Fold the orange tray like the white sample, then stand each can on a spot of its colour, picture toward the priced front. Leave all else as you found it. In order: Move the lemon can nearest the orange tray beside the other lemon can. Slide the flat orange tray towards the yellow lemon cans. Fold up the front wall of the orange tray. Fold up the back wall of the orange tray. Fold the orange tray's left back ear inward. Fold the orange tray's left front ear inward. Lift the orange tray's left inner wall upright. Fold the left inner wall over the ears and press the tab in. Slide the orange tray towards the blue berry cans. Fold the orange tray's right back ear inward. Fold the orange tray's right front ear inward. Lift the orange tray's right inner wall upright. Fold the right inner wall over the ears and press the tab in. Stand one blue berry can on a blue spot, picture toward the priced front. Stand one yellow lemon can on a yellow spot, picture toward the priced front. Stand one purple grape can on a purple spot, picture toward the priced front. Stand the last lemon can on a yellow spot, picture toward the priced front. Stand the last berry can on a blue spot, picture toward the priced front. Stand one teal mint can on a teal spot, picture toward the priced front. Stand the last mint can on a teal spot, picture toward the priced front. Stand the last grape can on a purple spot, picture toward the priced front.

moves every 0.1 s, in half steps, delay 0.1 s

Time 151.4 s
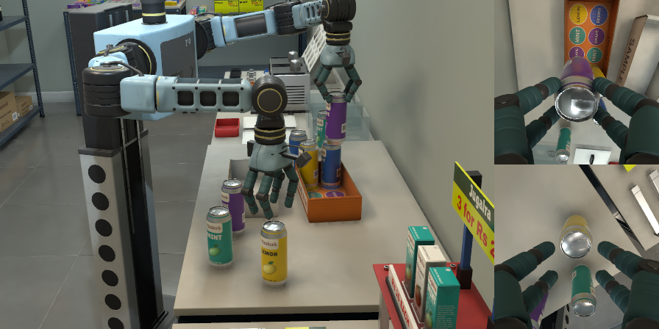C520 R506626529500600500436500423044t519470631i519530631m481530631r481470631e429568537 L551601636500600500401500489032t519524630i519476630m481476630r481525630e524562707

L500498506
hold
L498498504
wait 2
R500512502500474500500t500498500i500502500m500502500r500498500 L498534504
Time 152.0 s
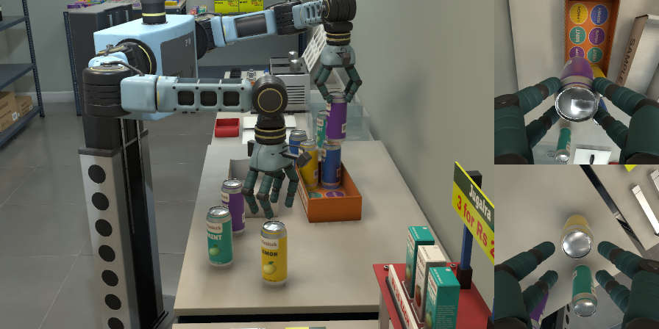C520 R506626529500600500436500423044t519470631i519530631m481530631r481470631e430568537 L551601637500600500401500489032t519524630i519476630m481476630r481525630e524562707

R504530500500454500500 L498572504t499490498i501520493m501520493r501479493
R504550500500454500500i500502500 L500604504i501520493m501520493r501479493
R504562500 L500616504i501520493m501520493r501479493
R500558502500486500500 L500620504i501520493m501520493r501479492
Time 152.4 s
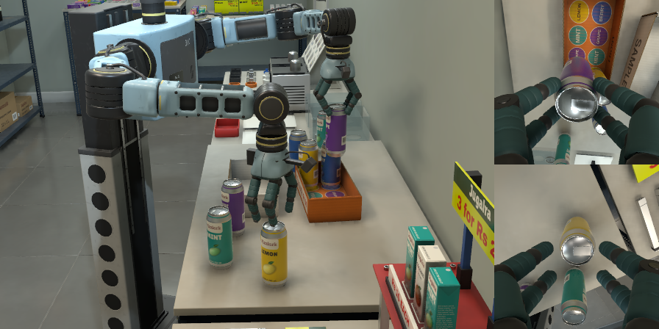C520 R507631529500600500452500412047t519468630i519532631m481532631r481468631e430569537 L551612637500600500401500489032t519524630i519476630m481476630r481525630e525566708

R498548502 L498618504i501520493m501520493r501479493e502546504
R496530504 L496606504i501520493m501520493r501479493
L498590504i501520493m501520493r501479493
L498568504i501520493m501520493r501479493
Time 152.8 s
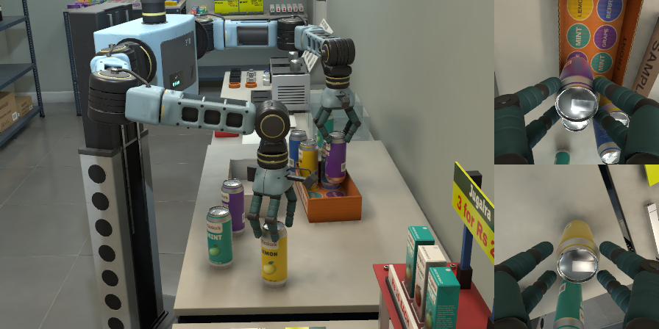C520 R507639529500600500455500411048t519468630i519532631m481532631r481468631e431572537 L551630637500600500401500489032t519524630i519476630m481476630r481525630e526573709

R498500502 L498550504i501519493m501520493r501479493
L498528502i501519493m501520493r501479493
L498514502i501520493m501520493r501479493
Li501520493m501520493r501479493
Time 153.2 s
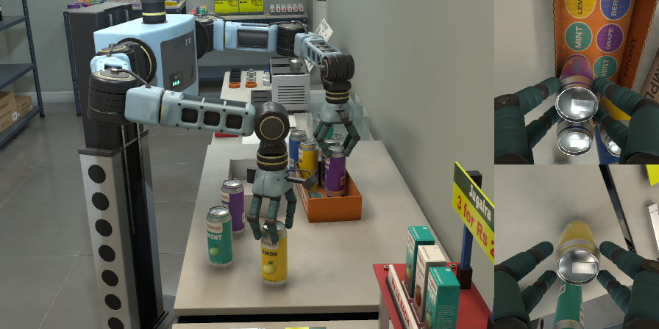C520 R507639529500600500455500411048t519468630i519532631m481532631r481468631e431572537 L551638637500600500401500489032t519524630i519476630m481476630r481525630e526577709

Li501520493m501520493r501479492
Li501519493m501520493r501479492
Li501520493m501520493r501479493
Rt500505500i500494500m500494500r500506500 Lt499492498i501515495m501515495r501484495
Rt500501500i500498500m500498500r500502500 Lt500497500i500505499m500505499r500494499
Rt500506499i500490498m500490498r500510498 L500494504t500501500i500499500m500499500r500501500
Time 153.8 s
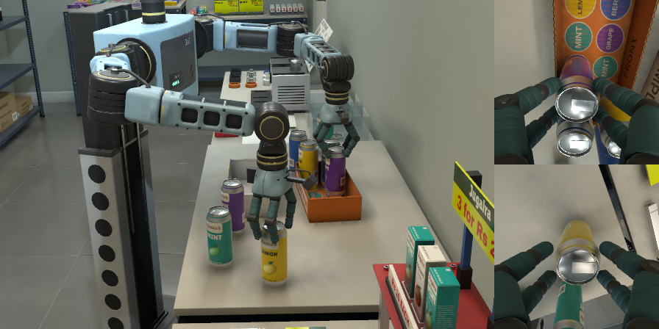C520 R507639529500600500455500411046t519469631i519531631m481531631r481469631e431572537 L551639637500600500401500489032t519524630i519476630m481476630r481525630e526578709

Rt500504500i500499500m500496500r500505500 L498466504t500503500i500497500m500497500r500503500
Rm500496501 L495438510500496500500t500503500i500497500m500497500r500503500
Rt500501500i500495499m500498500r500503500 L479424534500478500500
Rt500507499i500484496m500487497r500512497 L460428565500454500500t500502500i500497500m500498500
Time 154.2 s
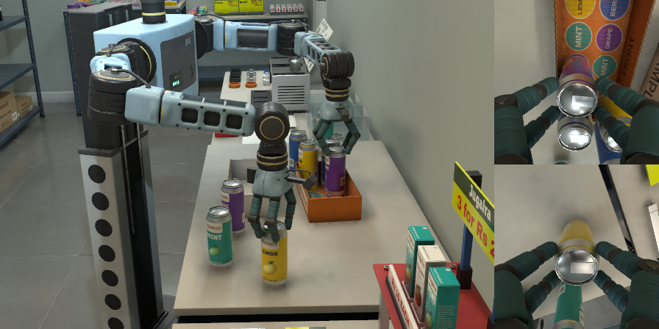C520 R507639529500600500455500411039t519473630i519529631m481526631r481475631e431572537 L551635637500600500401500488038t519527630i519473630m481473630r481528631e526576710

Rt500509497i500480494m500482494r500516495 L442452595500424500500t500502500m500498500r500502500
Ri500482495m500485495 L430474617500400500500i500498501m500498501
Rt499510497 L423492626500386502500i500498501m500498501
R500492504m500487496 L419500630500380502500t500501501
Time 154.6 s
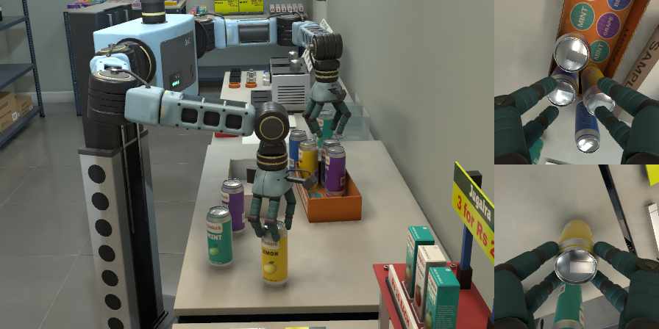C520 R507639529500600500455500411035t519474630i519526630m481522630r481477630e431572537 L544626648501600500409501458042t519529630i519471630m481471630r481530631e526572724

R498466502500502500500 L419502632500378502500
R501432506500506500500 L421504626500382502500
R510394523500520498500t500511497i500480494m500485495r500517494e510468503 L440502593500412502500
R524376548498532498500t500512497i500479494m500484495r500518494e521456508 L463502557502448504500
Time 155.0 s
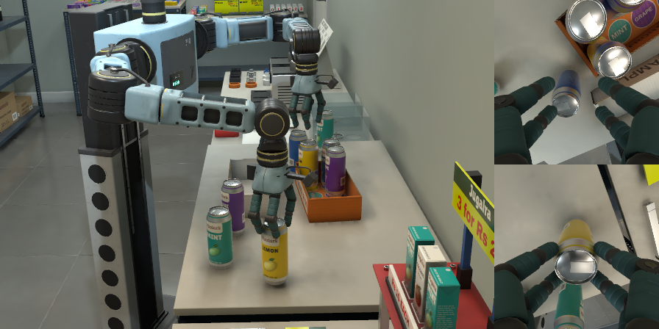C520 R507636529500600500454500411035t519474630i519526630m481522630r481477630e431571537 L533626668502600499452500412045t519530631i519469631m481469631r481530631e520573744

R547398586498544500500t500514497i500477493m500481494r500520493e549458516
R568434620500548500500t500514496i500476491m500481493r500521492 L493502509502492502500e498496504
R582468645500550502500
R587484658500550500500t499514496
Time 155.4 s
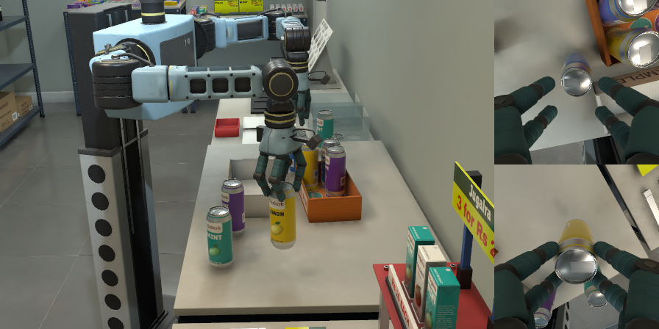C520 R513620539500600500438500422035t519474630i519525631m481521630r481478630e436565539 L528626675500600500473500404045t519530631i519469631m481469631r481530631e517573751

R587492662500552500500
R587494664500552498500
R587496664502552498500
R589498664502550498500
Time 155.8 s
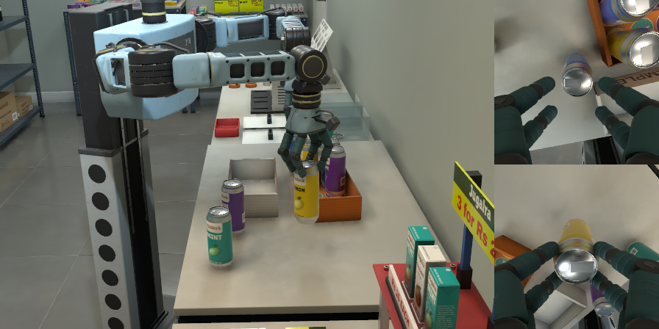C520 R527618563500600499419499441035t519474630i519525631m481521630r481478630e452562546 L528627675500600500473500404045t519530631i519469631m481469631r481530631e517573751

R589498662502550498500
R589496662500550498500
R589496662500552498500
R583496655500550498500
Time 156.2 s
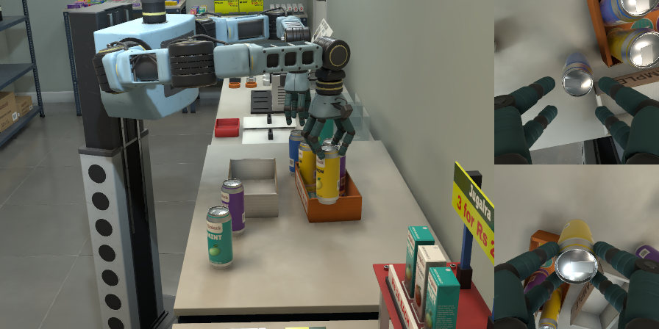C520 R541618587499600500406499465035t519474630i519525631m481521630r481478630e470561560 L528627675500600500473500404045t519530631i519469631m481469631r481530631e517573751

R561496615500536498500
R532498569
hold
hold
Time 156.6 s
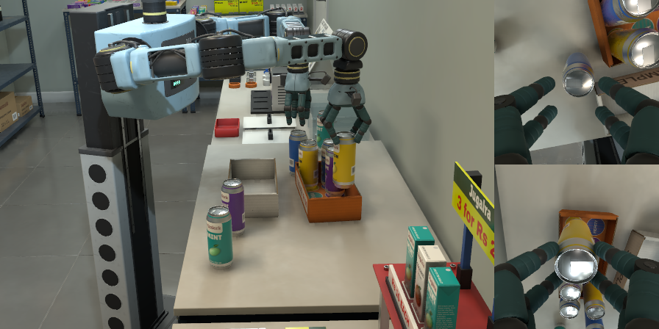C520 R553618608499600499401499486035t519474630i519525631m481521630r481478630e481562579 L528627675500600500473500404045t519530631i519469631m481469631r481530631e517573751

hold
hold
hold
hold
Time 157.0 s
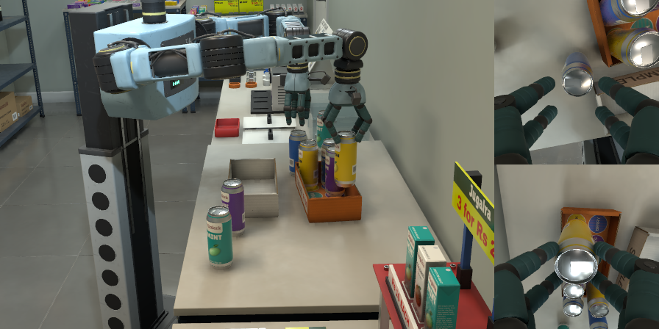C520 R553618608500600500401500487035t519474630i519525631m481521630r481478630e482563579 L528627675500600500473500404045t519530631i519469631m481469631r481530631e517573751

hold
R496496496
hold
hold
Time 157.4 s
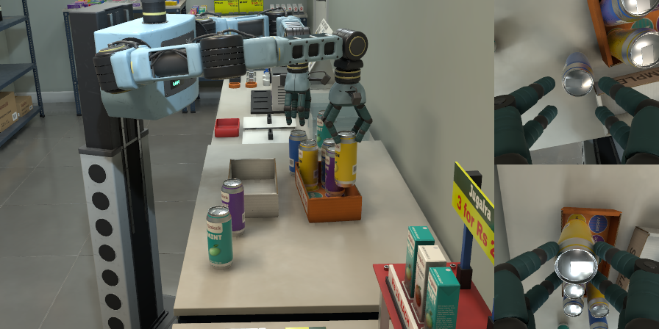C520 R553618608500600500401500487035t519474630i519525631m481521630r481478630e482563579 L528627675500600500473500404045t519530631i519469631m481469631r481530631e517573751

hold
hold
R496538502 L500536500500504500500t500502500i500498500m500498500r500502501
R496574502r500519493 L500568500500506500500
R496600502 L500582500500506500500
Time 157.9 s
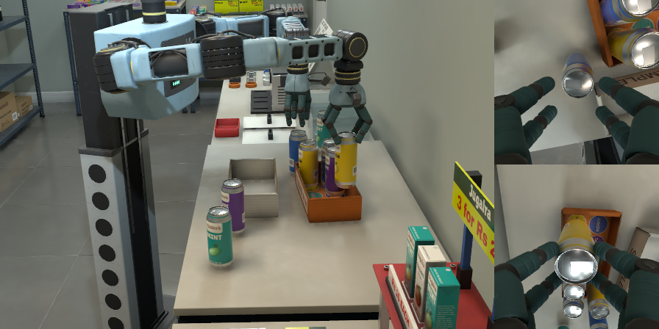C520 R553620608500600500401500487035t519474630i519525631m481521630r481478630e482563579 L528629675500600500472500404046t519531631i519469631m481469631r481531631e517573751

R498596502 L500568500r500501500
R496578502 L498540500
R496556502 L496520500500502500500
R496532500
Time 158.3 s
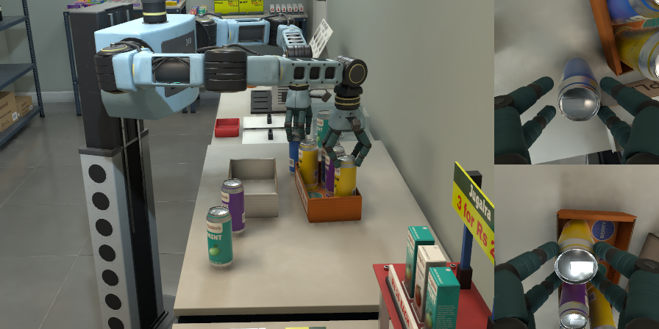C520 R553635608500600500401500487035t519474630i519525631m481521630r481478630e482570579 L529639675500600500470500405048t519532631i519468631m481468631r481532631e517577751

hold
hold
L498498500
hold
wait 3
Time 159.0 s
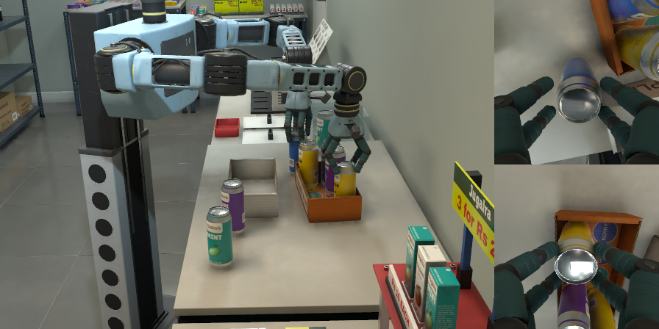C520 R553638608500600500401500487035t519474630i519525631m481521630r481478630e483572580 L529640675500600500470500405048t519532631i519468631m481468631r481532631e517578750

L498498498
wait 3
Rt500511497i500481494m500486495r500515495 Lt500494500i500506500m500506500r500494500
R496492500t500504500i500494499m500495499r500505499 Lt500498500i500503500m500502500r500497500
R496460498t500499500i500501500m500501500r500499500 Lt500493498i500511498m500511498r500489498
R489426493t500497500i500503500m500503500r500497500 Lt500494500i500505500m500505500r500499500
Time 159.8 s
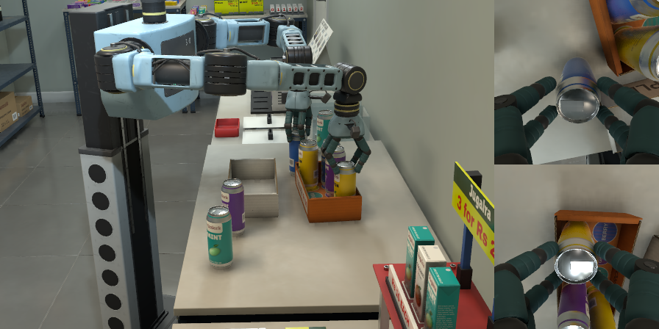C520 R553638608500600500401500487036t519474631i519526631m481522630r481477630e483572579 L529639675500600500470500405042t519529631i519471631m481471631r481530631e517577750

R457416466500488500500t500497500i500503500m500503500r500497500 L496498500i500505500m500501500r500501500
R419432437500476500500i500503500m500506500r500495500e442450401 Lt500497500i500506499m500507499r500492499
R387460406500462500500i500503500m500506500r500495500 Lt500491497i500515496m500516496r500481495
R369480391500454500500t499499500m500505501r500496501 Lt500490496i500517495m500518495r500480494
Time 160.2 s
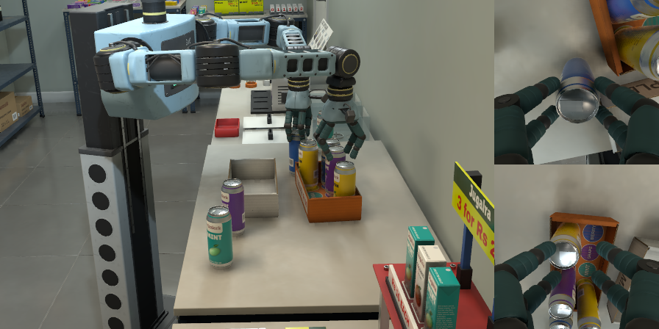C520 R547627603501600499402501480042t519471630i519529631m481526630r481473630e479566572 L529639675500600500470500405034t519526631i519475631m481474631r481528631e517577750

R359494386502450502500r500497501 Li500515495
R357500386500448502500m500502501 L498494500t499492498i500515495
R357502386500446504500 L498470500m500518494r500481494
R357502386500446504500 L498438500500496500500i500516495
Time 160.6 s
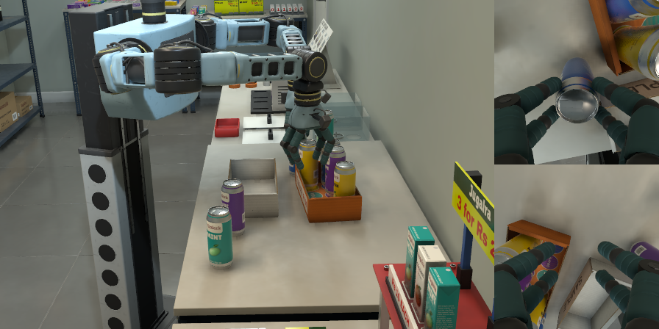C520 R526625586502600500410501455044t518470630i519530631m481530631r481470631e461563552 L528639675500600500470500405031t519524630i519477631m481474631r481527631e517578750

R357502386500446504500 L498394500500478498500t499490497i500518494m500521493r500478493
R355502386500446502500t500499501 L498360500500454500500t500489497i500520493m500523492r500476492e502448494
R355502386500446502500 L499338490500428500500t500488496i500521492m500524491r500474491e507436483
R357502386500446502500 L502336476500408500500e515434463
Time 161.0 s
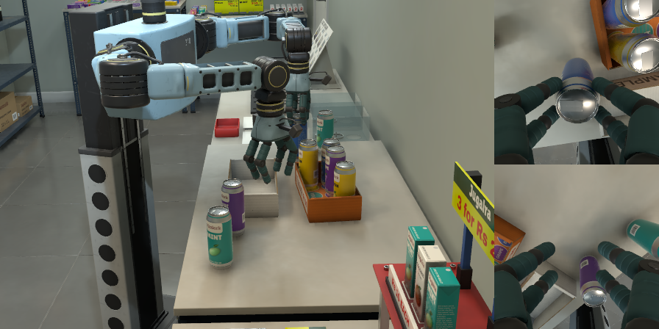C520 R505626568501600500427501432045t518469631i519530631m481531631r481470631e437565539 L529624675500600500482500402030t519523630i519477630m481475631r481526631e517573751

R357504386500446504500 L505362436500398500500m500524491e528434426
R364504392500450504500 L513396395500392500500
R398504421500462502500 L518438359500392500500
R440502453 L521468339500390500500
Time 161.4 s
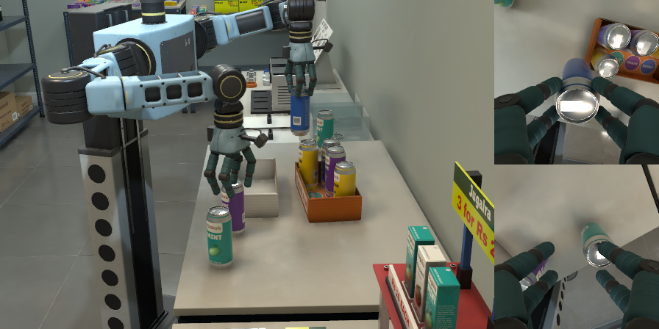C520 R484626551501600500448501415045t518469631i519530631m481531631r481470631e411571536 L530603665500600500535500406029t519523630i519478630m481475631r481526631e520563742

L522488331500390500500
R490500495 L522498331498390500500
L522500331498390498500
L520500331498390498500
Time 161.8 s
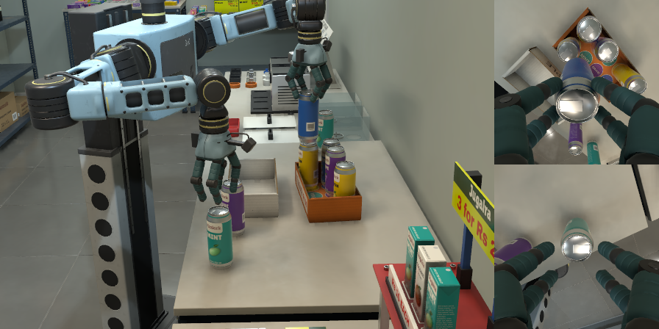C520 R479626547501600500454501411045t518469631i519530631m481531631r481470631e402574538 L534601639499600501581501441029t520523630i519478630m481475631r481526631e524558717

L520498329498390498500
L520498335498396496500
L514500381498424496500
L508500432
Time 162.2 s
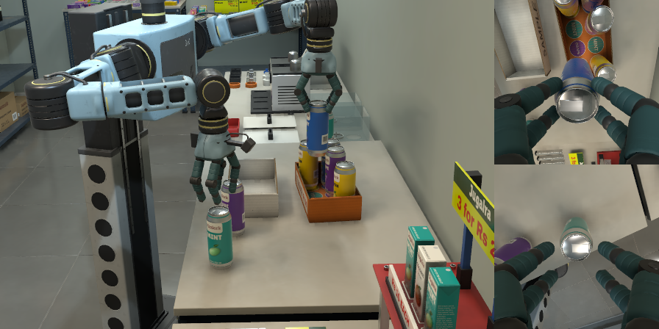C520 R478626547500600500454500411045t518469631i519530631m481531631r481470631e402574538 L537601612499600501600501494029t520523630i519478630m481475631r481526631e518557689

hold
L502498498496494498500
R500496506
hold
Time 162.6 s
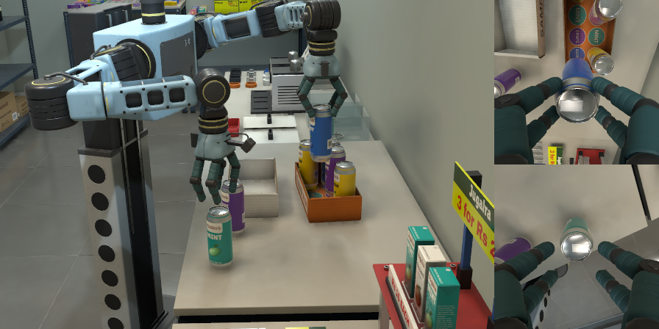C520 R478626547500600500454500411045t518469631i519530631m481531631r481470631e402574538 L538601607500600500600500507029t520523630i519478630m481475631r481526631e512557678

hold
hold
L498498506
hold
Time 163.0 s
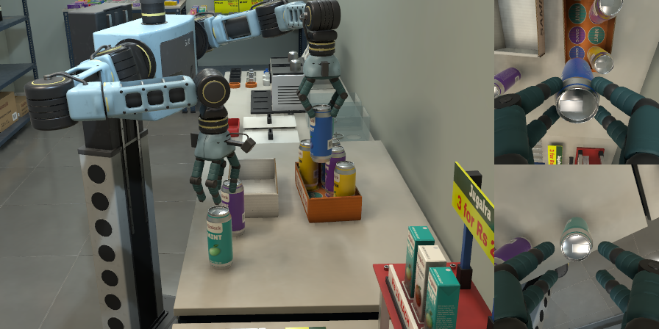C520 R478626547500600500454501411045t518469631i519530631m481531631r481470631e402574538 L538601606500600500600500507029t520523630i519478630m481475631r481526631e512557679

hold
hold
hold
R498536504500504500500t500498500i500502500m500502500r500498500 L498534504
R498568504498508500500 L498572504t499490497i501520492r501474490
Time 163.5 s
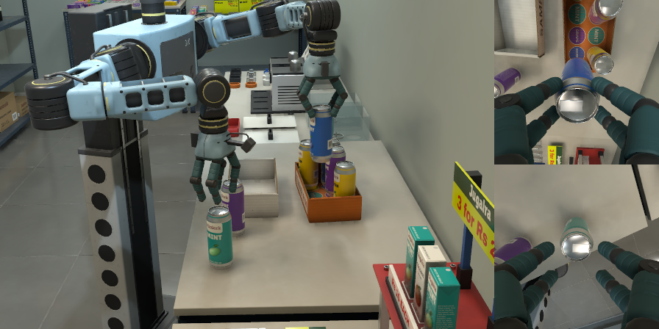C520 R478626547500600500454500411045t518469631i519530631m481531631r481470631e402574538 L538601607500600500600500507029t520523630i519478630m481475631r481526631e513557679

R498580504r500498500 L498604506
R498566504 L498616504500502500500
R498540504500502500500 L498620504
L496618504
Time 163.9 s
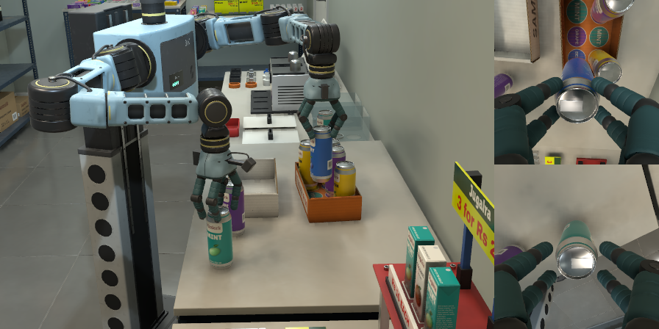C520 R478637547500600500451500413048t518467631i519532631m481532631r481468631e403575538 L538617607500600500600500507029t519523630i519478630m481475631r481526631e515563680

L496606504i501520493m501525491r501475491
L498590504
L498568504498502500500
L498548504
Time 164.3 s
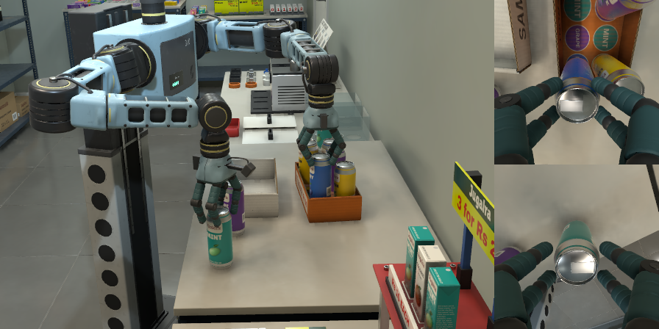C520 R478639548500600500451500413048t518467631i519532631m481532631r481468631e403575538 L538634607500600500600500507028t519523630i519478630m481475631r481526631e516571681

L498528504
hold
hold
hold
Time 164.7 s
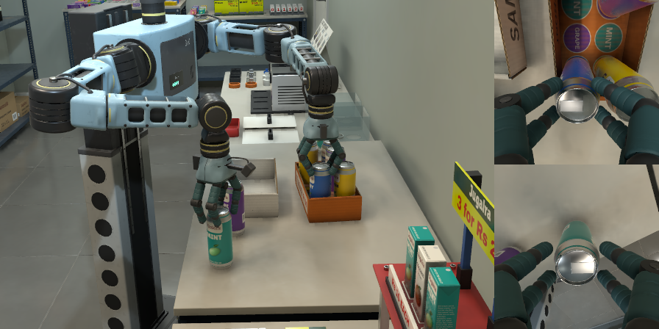C520 R478639548500600500451500413048t518467631i519532631m481532631r481468631e403575538 L538639607500600500600500506028t519523630i519478630m481475631r481526631e516575681

hold
hold
R500498504
R501498506 Lt499490498i501520493m501525490r501475491
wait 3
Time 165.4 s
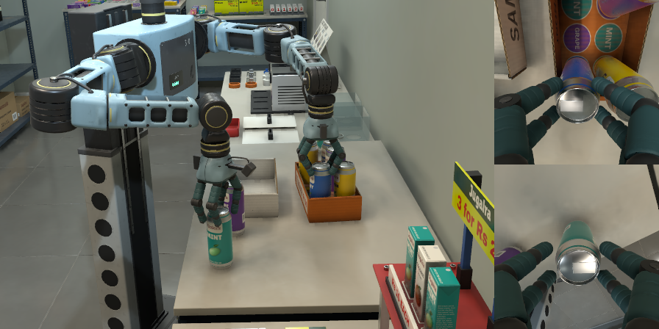C520 R479639548500600500451500413048t518467631i519532631m481532631r481468631e403575538 L538639607500600500600500506029t519523630i519478630m481475631r481527631e516575681

hold
Rt500512500i500489500m500489500r500511500 Lt499495499i501510497m501513496r501487497
R498498502t500504499i500494499m500494499r500506499 L498492504t500500499i500499500m500499500r500500499
Rt500504499i500500501m500496500r500504500 L498458506t500502500i500498500m500498500r500502500
Rt500502500i500499500r500501500 L500422518t500504500i500496500m500496500r500504500
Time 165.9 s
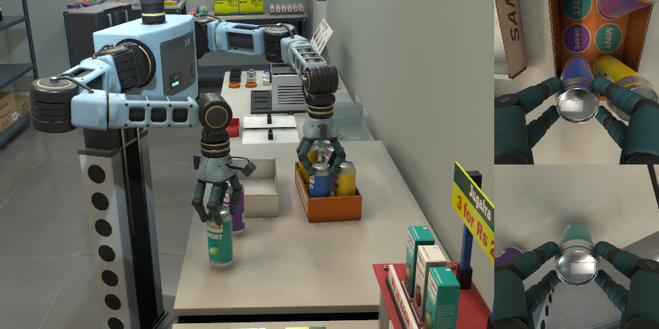C520 R479639548500600500451500413039t518473631i519527631m481527631r481474631e403575538 L537638607500600500600500506031t519524630i519477630m481474631r481528631e516575681

Rt500509499i500489498m500489498r500511498 L507416563500498500500
Rt500514496i500480494m500480494r500519494 L512434615500494500500t500504500i500495500r500501500
Rt500515495i500477493m500477492r500521493 L519462660500492500500t500503500i500496500m500498500
L521482684500492502500t500502500
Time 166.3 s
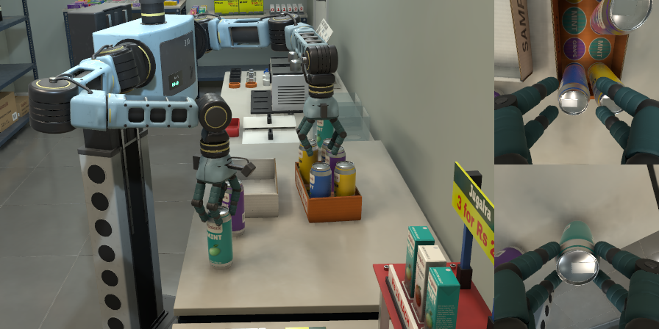C520 R478639548500600500451500413034t519476631i519526631m481525631r481477630e403575538 L539627616501600499600499507039t519528630i519473630m481471631r481531631e520569689

Ri500477493m500478493 L520494692502492502500t499502501i500498501
R498494502i500477492r500519493 L518500694502492502500i500498501
R498468502t500514495i500476492m500478492 L518500694502490502500
R498432502t500515495r500520493 L518502696502490502500e470498670
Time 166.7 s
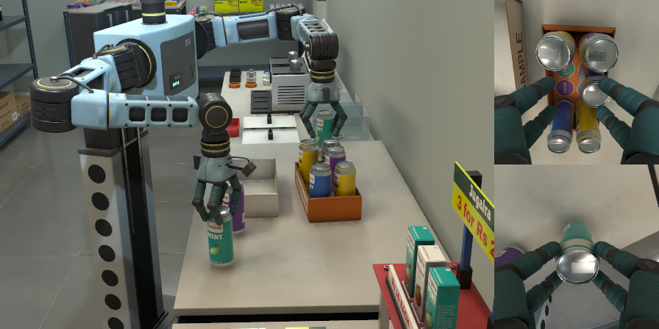C520 R478639548500600500451500413034t519476631i519526631m481524631r481478630e403575538 L543626645501600499599499512045t518531631i519470631m481470631r481530631e526567717

R500386504500510500500m500478492 L520502696502490502500
R501352506500520500500t499515495i500475491m500478492r500521492 L520504696502490502500
R514334521500530500500 L520504696502490500500
R535336539500536500500 L520502696502492500500
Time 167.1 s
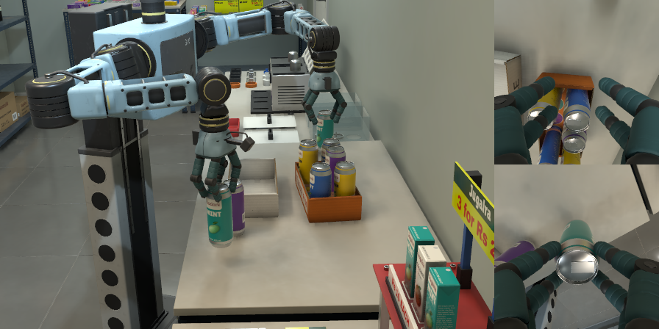C520 R479622548501600500446500416033t520477630i519526631m481523631r481478630e402573538 L546626674500600499599500517045t518531631i519469631m481470631r481530631e520567744

R564366572500538502500e599444490 L520502696502492500500
R590404598500540502500e629430499 L520502696502492502500
R610444620500542502500 L522504694502490502500
R620474628498542500500 L519504686502490500500
